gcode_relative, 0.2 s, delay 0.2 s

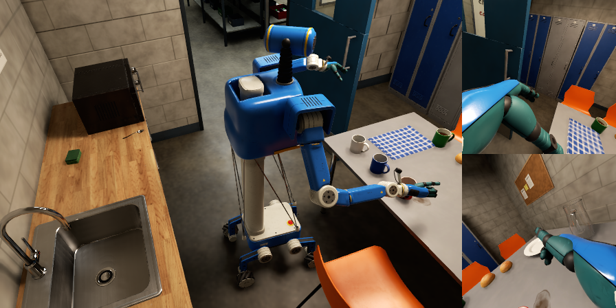R 611 -420 903, 81 48 -34, 51 -86 0, 0, tips 64 96 80, 22 66 97, 5 68 102. L 566 320 1134, 60 -54 -59, -67 -74 0, 96, tips 15 12 123, 21 -106 124, 4 -106 125. Base. Camera -460 -1183 2034, 15 74 -65, 97 -25 -7

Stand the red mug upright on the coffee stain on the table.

M2
